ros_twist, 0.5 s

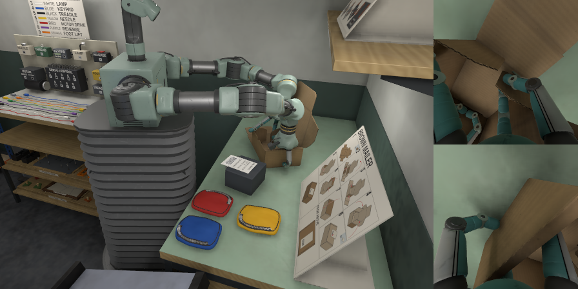R 585 -64 14, 0 3 -100, -15 99 3, 12, tips 0 -20 131, 9 7 128, -8 7 127. L 576 121 46, -16 -3 -99, 25 97 -7, 71, tips 0 3 145, 102 -57 123, -5 -10 146. Base. Camera 303 -1028 645, 1 87 -49, 100 -1 1

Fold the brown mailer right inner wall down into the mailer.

right_twist: {linear: {x: 0.000, y: 0.000, z: 0.000}, angular: {x: 0.00, y: 0.00, z: 0.00}}
right_gripper: {position: 0.036}
right_thumb: {thumb_x: 0.000, thumb_y: -0.007, thumb_z: 0.003}
right_index: {index_x: 0.028, index_y: 0.009, index_z: 0.010}
right_middle: {middle_x: -0.021, middle_y: 0.009, middle_z: 0.009}
left_twist: {linear: {x: 0.000, y: 0.000, z: 0.000}, angular: {x: 0.00, y: 0.00, z: 0.00}}
left_gripper: {position: 0.056}
left_thumb: {thumb_x: 0.000, thumb_y: 0.000, thumb_z: 0.000}
left_index: {index_x: 0.000, index_y: 0.000, index_z: 0.000}
left_middle: {middle_x: 0.000, middle_y: 0.000, middle_z: 0.000}
cmd_vel: {linear: {x: 0.000, y: 0.000}, angular: {z: 0.000}}
